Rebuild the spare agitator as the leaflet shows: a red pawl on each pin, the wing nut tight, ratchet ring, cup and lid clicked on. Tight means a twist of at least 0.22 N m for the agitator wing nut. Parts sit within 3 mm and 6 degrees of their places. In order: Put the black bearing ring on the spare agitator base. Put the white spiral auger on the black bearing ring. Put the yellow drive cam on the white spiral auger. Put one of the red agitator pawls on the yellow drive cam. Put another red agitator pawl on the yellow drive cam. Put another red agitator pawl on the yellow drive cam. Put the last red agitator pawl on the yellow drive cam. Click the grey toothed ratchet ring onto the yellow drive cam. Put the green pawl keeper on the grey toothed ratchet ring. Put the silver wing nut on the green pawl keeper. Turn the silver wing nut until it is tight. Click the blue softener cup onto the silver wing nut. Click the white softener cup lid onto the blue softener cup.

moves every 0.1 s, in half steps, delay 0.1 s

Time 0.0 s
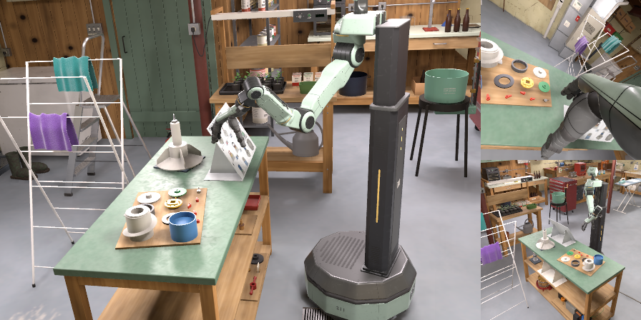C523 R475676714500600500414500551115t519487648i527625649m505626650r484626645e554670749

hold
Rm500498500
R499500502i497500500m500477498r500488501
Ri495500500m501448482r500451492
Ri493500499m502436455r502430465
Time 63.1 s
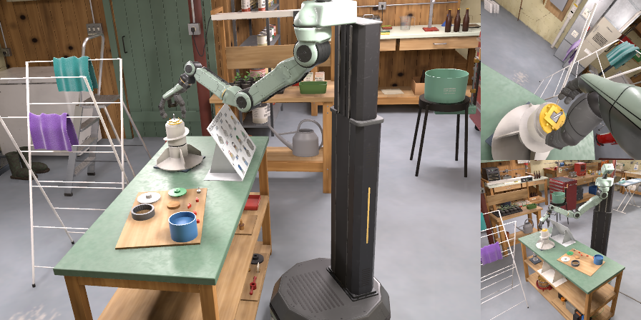C523 R403676830499600500403499525082t519505649i531606650m508606650r487548579e497649778

R500466500
R500486500
hold
hold
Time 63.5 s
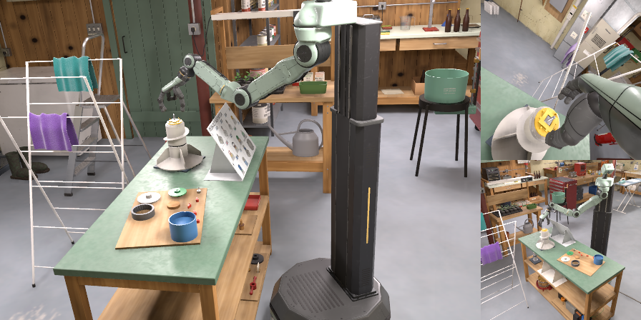C523 R403670830500600500403500525081t520506649i531606650m508606650r487548579e496647779

Rt500499500i500501501m500499500
Rt500495500i497506501m499485496
Rt500489500i493512500m499459476
Rt500484499i493513499m500452455
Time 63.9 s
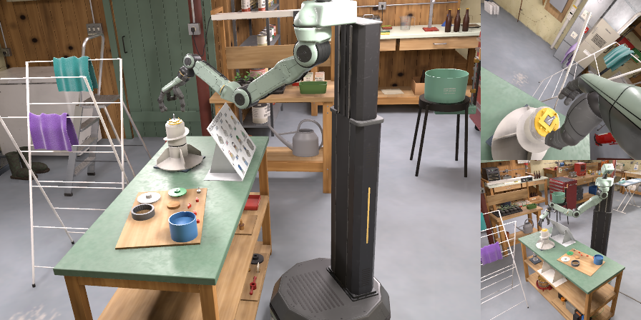C523 R403670830500600500403500525080t520501649i528613651m507587643r487548579e496647779

Rt500486499i492512498m501466451
Rm501486469
hold
Rm500499493
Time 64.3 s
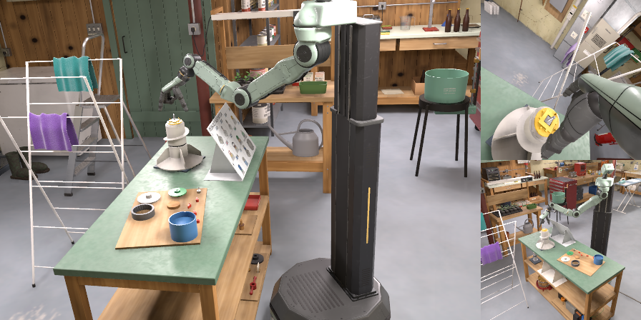C523 R403670830500600500403500525083t519487647i520625648m508552595r487548579e496647779

hold
R496504489498502499500t500503501i500492502
R492512472497504497500t500507501i500488501
R486522452495504493500t500510501i500487501
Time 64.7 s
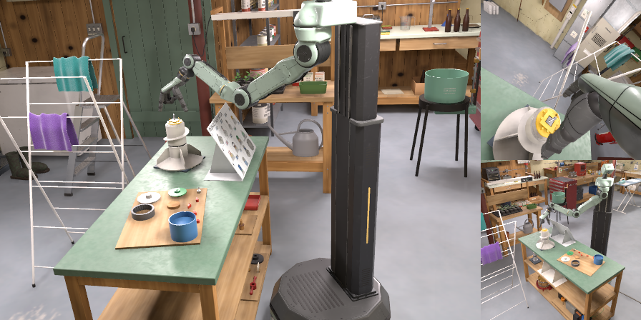C523 R402672828500600498404501527076t520490648i520617650m508552590r487548579e496648778

R481532429494506492500t500511500i500489500
R479540410493510489500t500510500i500490500
R479544397492512488500t500510500i500490500
R481546391493512489500t500510500i500490500
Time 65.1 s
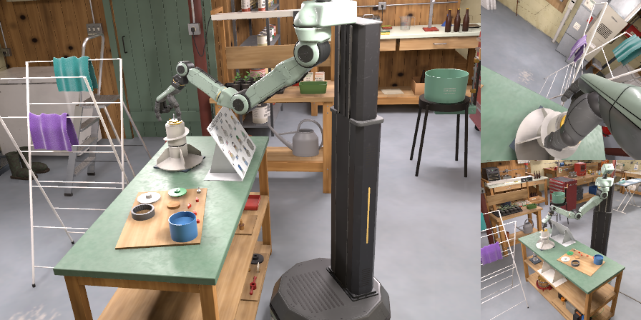C523 R398680809508599492406510533055t520503649i520603650m508552590r487548579e493652768

R485548389495512488500t500511500i500489500
R490546390495514488500t500511500i500489500
R494544388496514489500t500511500i500489500
R499546388498514490500t500510500i500495500
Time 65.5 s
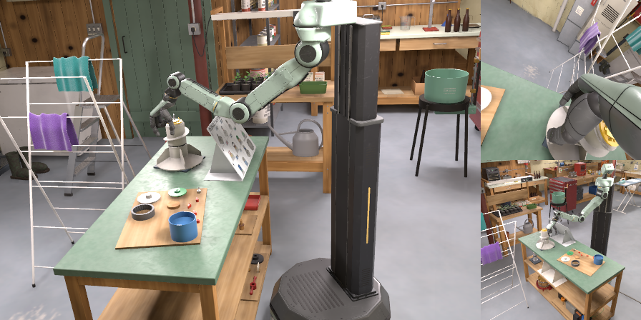C523 R396690784515598488411519542035t520517649i520590650m508552590r487548579e491658754

R503544386498516490500t500510500i500495500
R509544386500516490500t500499500i500498500
R512544388502516491500t500503499i500492499m500500498r500500499
R518542388502518491500t500501500i500498500m500501500r500500501
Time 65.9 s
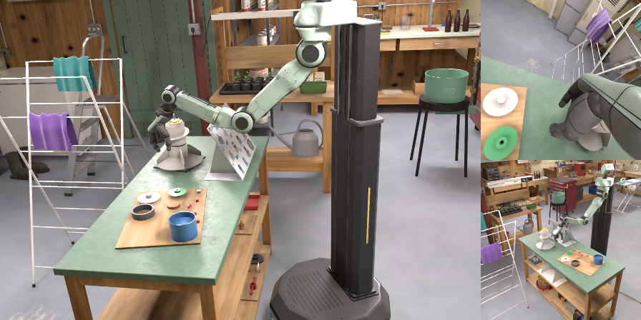C523 R397700759520597486419525553027t520522649i520585650m508552590r487548579e493664740

R525540388504518493500t500505500
R529540389507518495500t500504500r500500501
R535540392507520498500t500504499i500495499m500500499r500500499
R541538391508520499500t500501500i499500500m500499500r500500499
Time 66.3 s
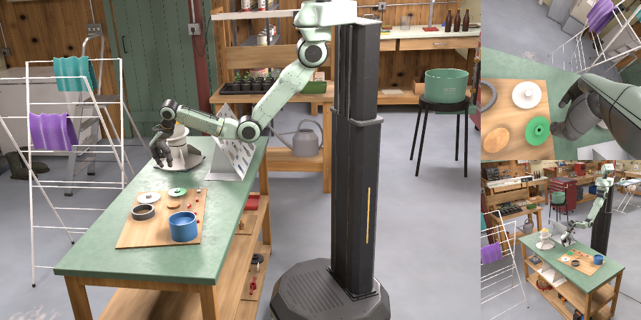C523 R403709734521597487429525566021t520528648i520584650m508553589r487548580e499670726

R548538392510520500500t500502500i500497500
R553536396510522503500t500500501i500502501m500500501
R560534399512522505500i500501500
R562528406512522507500
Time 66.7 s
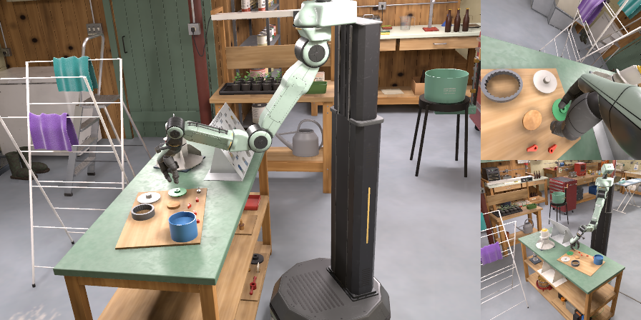C523 R415717711516598492440516578020t520529649i520584650m508552590r487548579e508676714

R563526415512520510500
R562522425513518513500
R560516433511516515500
R552518447508514515500
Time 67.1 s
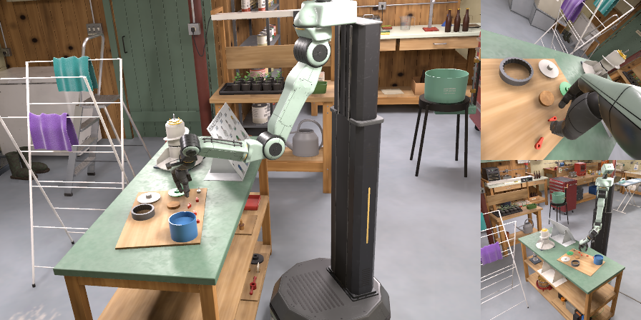C523 R428722694505600500451502587021t520528649i520584650m508552590r487548579e520681706

R542528462507510511500
R529536475505508507500
R514540486502504504500
R504536495
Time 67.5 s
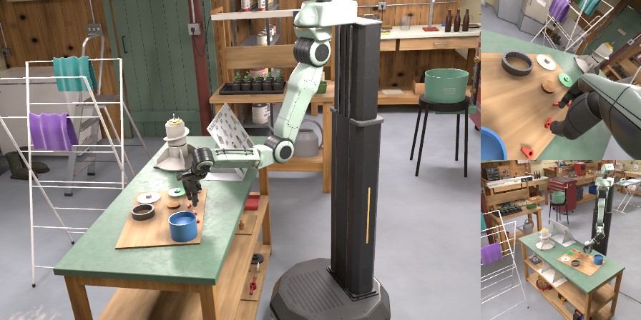C523 R434729688498600504457495590021t520528649i520584650m508552590r487548579e526683704

R503528500
R502516501
hold
hold
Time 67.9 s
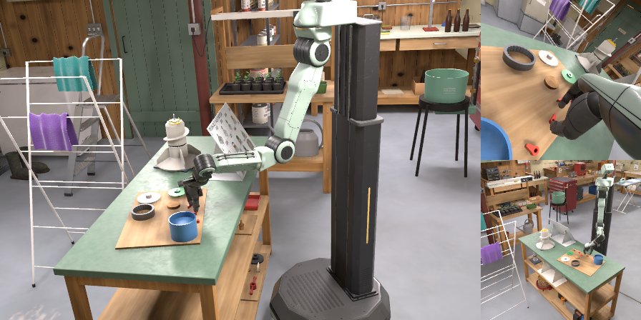C523 R435733688498600504457496590021t520528649i520584650m508552590r487548579e527684704

hold
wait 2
R500510500
R502522501
R502524501
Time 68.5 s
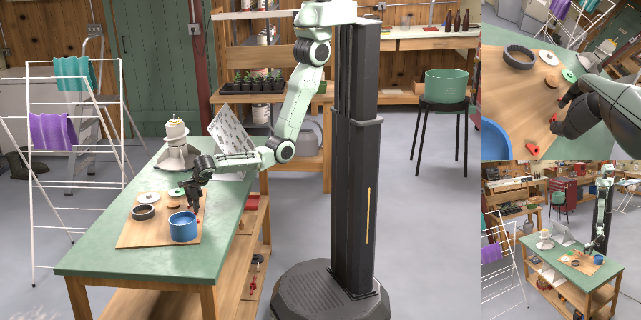C523 R435735688498600504457496590021t520528649i520584650m508552590r487548579e527684704

R502520501t500502500i500499500
R500514500t500504499i500498499m500500499
R500510500t500507499i500494499m500500497r500500497
Rt500501500i499500500m500501500r500500501
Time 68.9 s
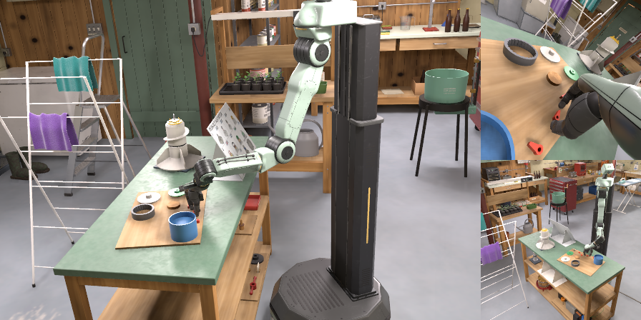C523 R435739688498600504457496590016t520532648i520581649m508552589r487548579e527684705

Rt500503500i500498500m500500499r500500499
R500502500t500503500i500498500m500500497r500501497
Rt500504499i501495499r500500496
Rt500505499i501495499m500500496r500500497
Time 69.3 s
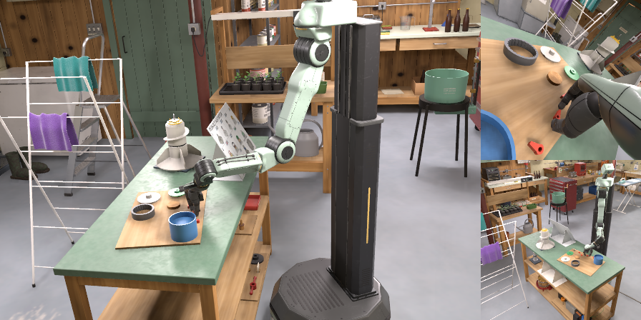C523 R435739688498600504457496590012t520535648i521579649m508552586r487549576e527684705

Rt500505499m500500496r500500497
R500502500m500500496r500500497
Rm500500496r500501497
Ri500497500m500500497r500501497
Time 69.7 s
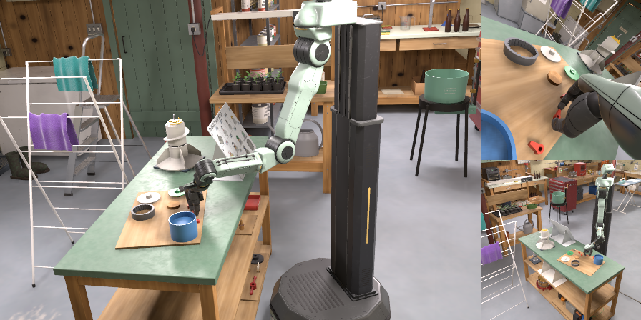C523 R435739688498600504457496590010t520536648i521578649m508553581r487549572e527684705

Rm500501497
Rr500501498
R500500500t500505499i500496499
R500486500
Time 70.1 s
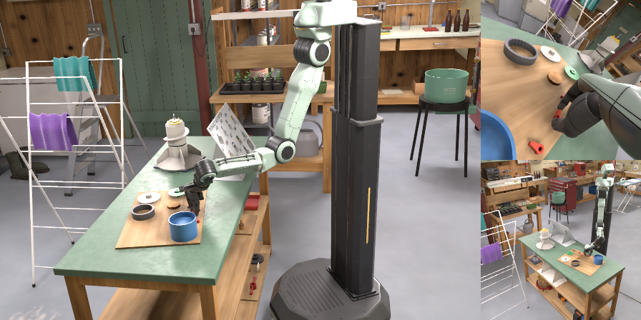C523 R435739688498600504457496590011t520536648i521578650m508554578r487551569e527684705

R497468500
R488444508498498499500t501505499
R477430522497496495500
R450438547493494489500
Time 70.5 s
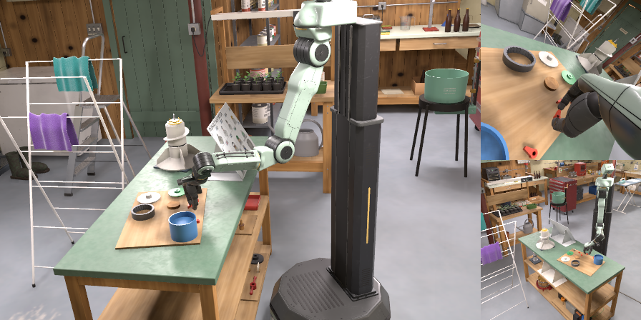C523 R432728690500600502455498589010t520536648i521578649m508554578r487551569e525683705

R427454569490490487500
R420458584489488488500
R425458591489488491500
R432456594489488494500
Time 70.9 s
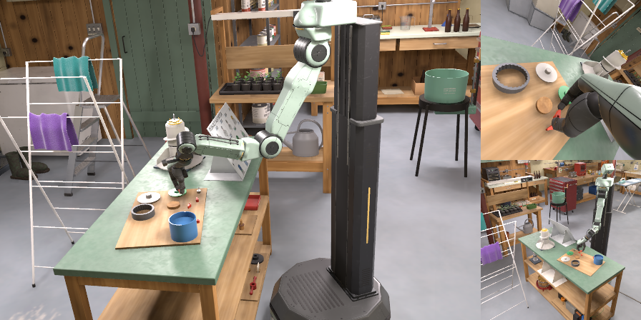C523 R417718708509599494448510585010t520536648i521578649m508554578r487551569e511678711

R440454598490488497500
R446454600493488499500
R450454604494488501500
R456454604493488502500
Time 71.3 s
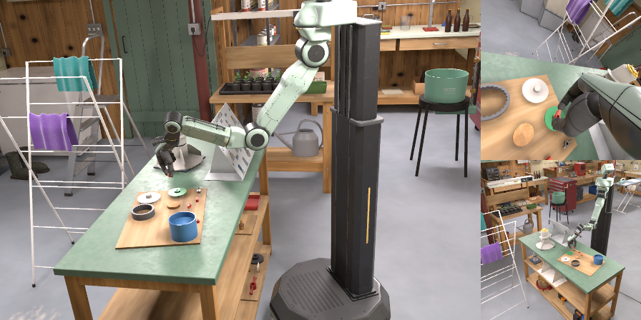C523 R404708730512599489441516579010t520536648i521578649m508554578r487551569e501672721

R462452606495488503500
R468450608496488505500
R473450608499488504500
R480450608501488506500
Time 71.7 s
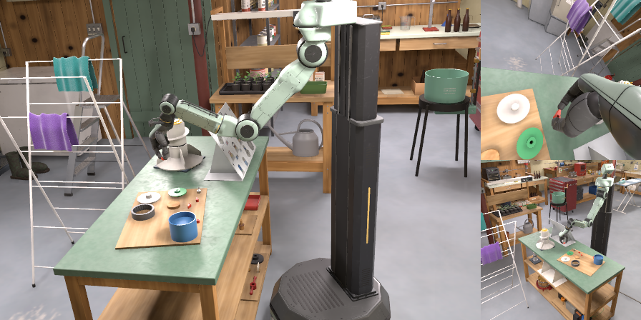C523 R397697753512598486433518572010t520536648i521578649m508554578r487551569e494666734

R485450609499490507500
R489448610502490507500
R493448609502490507500
R499448608504490508500
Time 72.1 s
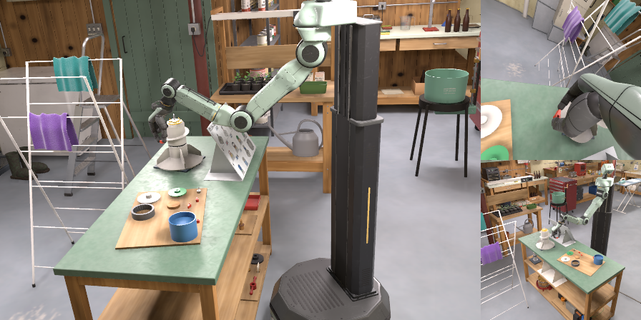C523 R394686778508599488426514566010t520536648i521578649m508554578r487551569e491660747

R505448610505490507500
R509448609505490507500
R513448607506492508500
R519448606508492509500
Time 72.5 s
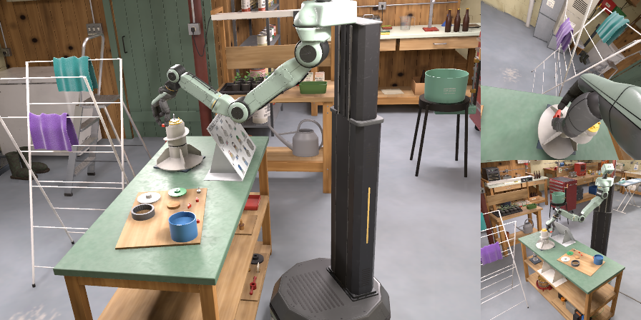C523 R396675802504600492421508561010t520536648i521578649m508554578r487551569e490654760

R521448603508492509500
R523456597508492506500
R524464590509494505500
R526482581509494505500
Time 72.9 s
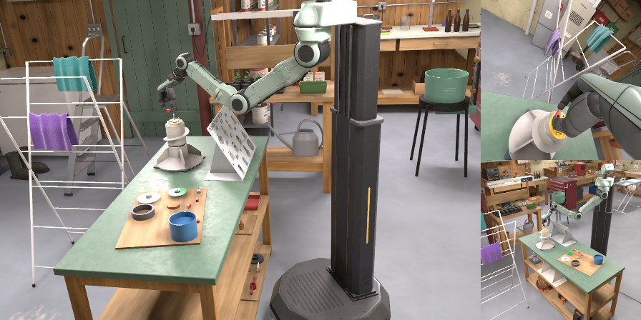C523 R401665824499600498417501556010t520536648i521578649m508554578r487551569e493649772

R524500572508494506500
R519524552506498505500
R512542533503498503500
R507548516
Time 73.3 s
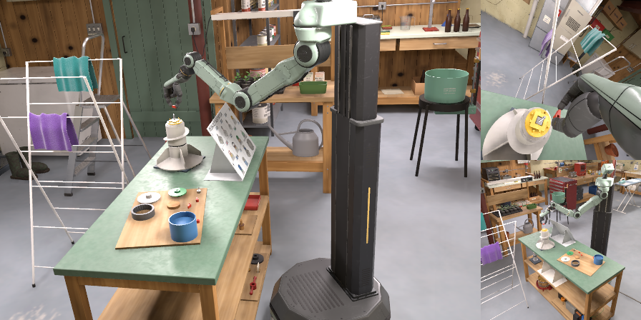C523 R405669837496600502416496554010t520536648i521578649m508554578r487551569e497651777

R503542505502500501500
R503532500
R501520498
R501512498
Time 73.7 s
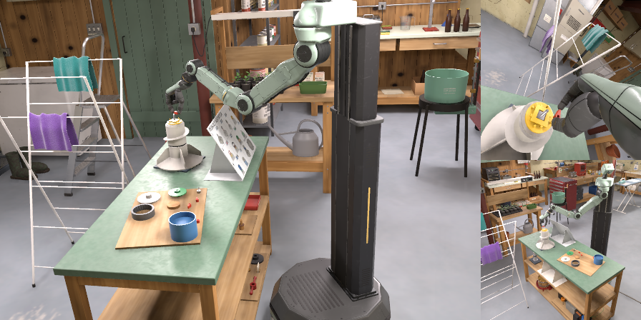C523 R406676837496600502416495553010t520536648i521578649m508554578r487551569e499654776

hold
hold
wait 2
R501506498
R503514500501500498500
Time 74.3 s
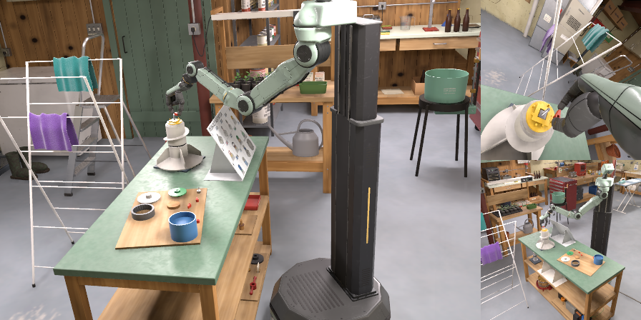C523 R406677837496600502416495553010t520536648i521578649m508554578r487551569e500654775

R503514500
R503510500
R503508500
R500506500
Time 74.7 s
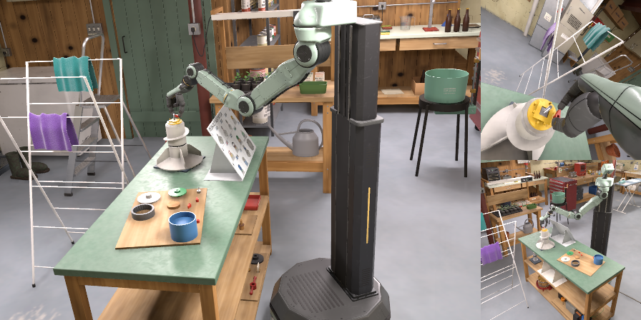C523 R406680837496600503416495553010t520536648i521578649m508554578r487551569e500656775

R500506500
R500506500
R500506500
hold
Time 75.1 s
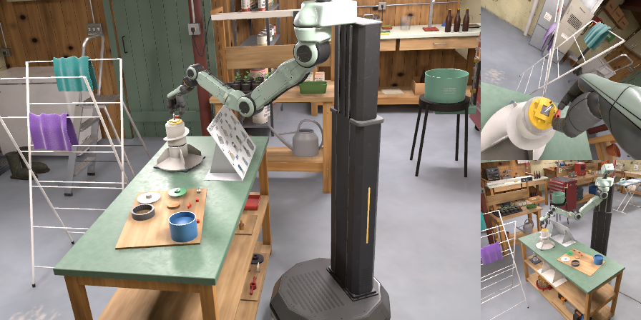C523 R406681837496600503416495553010t520536648i521578649m508554578r487551569e501656775

hold
hold
hold
Rt500502500i500497500
Rt500501500i500500501
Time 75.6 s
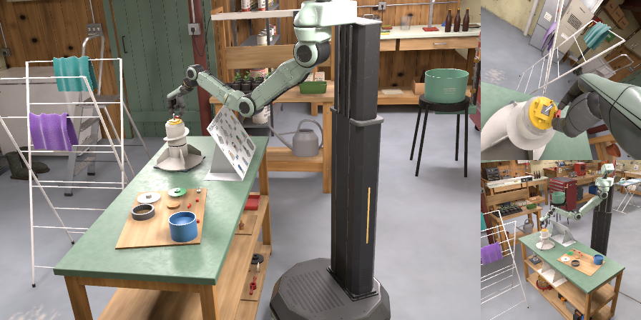C523 R406682837496600503416495553010t520536648i520578650m508554578r487551569e501656774

Rt500499500i500501500
hold
Rt500499500i500501499
Rt500498500
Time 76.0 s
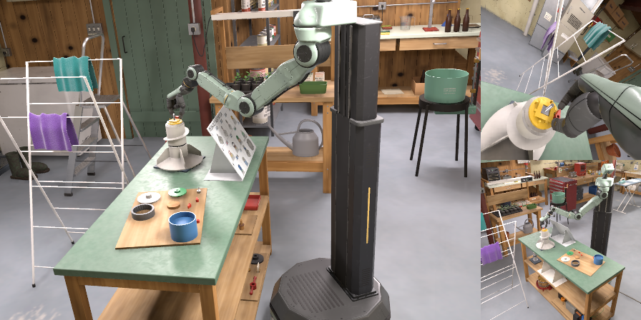C523 R406682837496600503416495553012t520535648i521579650m508554578r487551569e501656774

Rt500499500
Rt500498500i500501500m500500501r500500501
R501488498t500495500i499504500m500501504r500498505
R498468499m500501505r500498507
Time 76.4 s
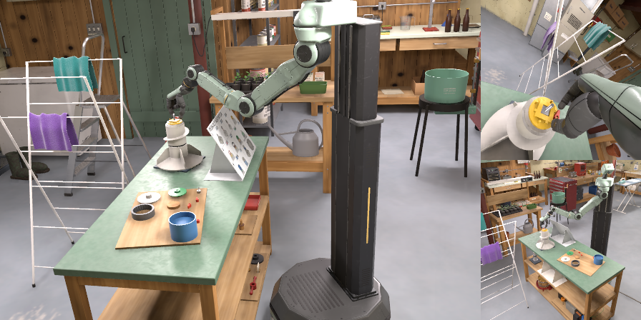C523 R407681837496600503416495553016t520532648i520581649m508554579r487550571e500656775

R491458482500496500500t500496500m500499508r500499507
R481460453497492500500r500500505
R471484422497488500500m500500503r500500503
R466516399497486500500m500500503
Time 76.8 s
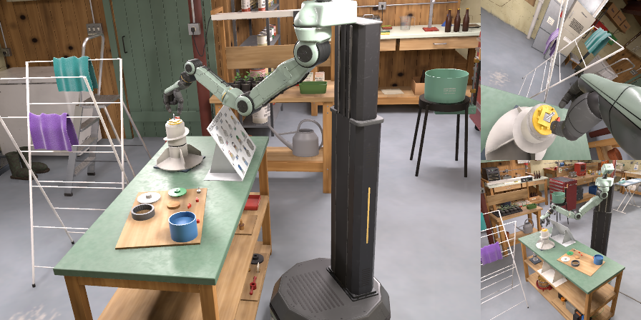C523 R403673828496600502413495549021t519529648i520584649m508553587r487549578e498655772

R467540387497484500500r500500501
R469544386496482502500
R475542386496482502500
R481540385494482501500
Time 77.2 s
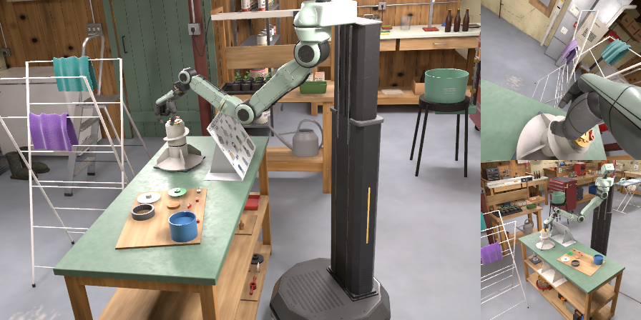C523 R396682803495600499407496537021t519529648i520584649m508553589r487549579e498662760

R485542384494482501500m499500501
R489542382496482502500
R494540381496482502500m500500501
R500538381494484501500
